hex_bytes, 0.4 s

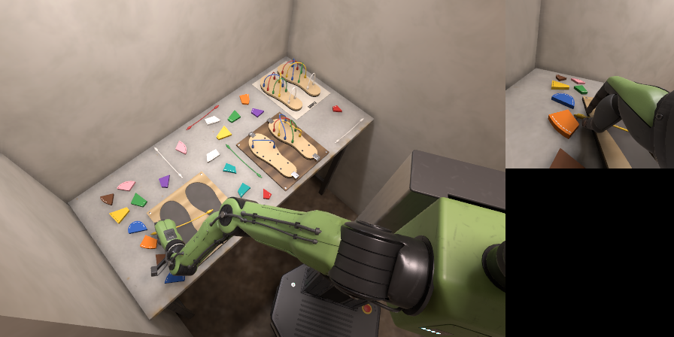R -322 1078 347, -43 87 25, -27 -39 88, 4, tips 15 33 124, 16 61 125, 7 43 74, -10 40 66. Base. Camera 1105, 1 87 49, 100 -1 0

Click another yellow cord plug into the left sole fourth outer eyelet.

7E180B87382E7D5812F3E800800800800800800800800800800800800800800800
